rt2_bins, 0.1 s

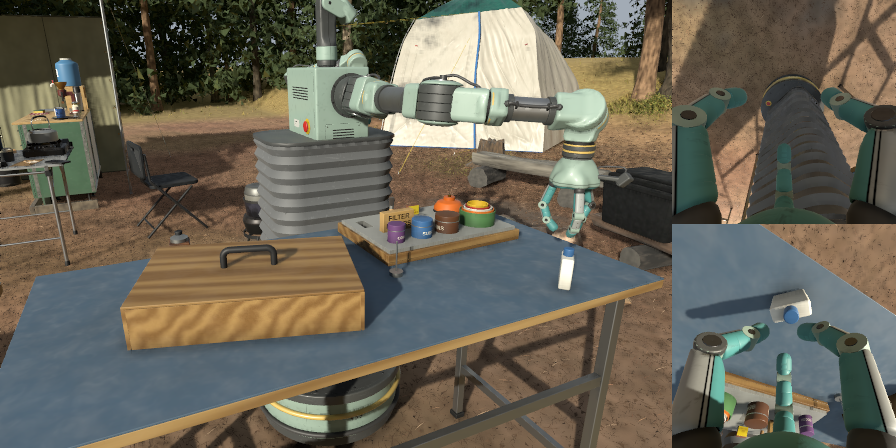R 269 -750 129, 0 1 -100, -100 2 0, 35, tips 0 -26 147, 22 12 147, -22 12 147. L 302 385 241, 0 1 -100, 96 -28 0, 85, tips 0 51 147, 44 -26 146, -44 -25 147. Base. Camera -547 -1443 462, 36 88 -32, 92 -38 -2

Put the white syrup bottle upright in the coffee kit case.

0 128 127 127 128 128 128 191 128 128 128 128 128 128 128 128 128 128 128 128 128 128 128 101 128 128 128 128 128 128 128 128 128 128 128 128
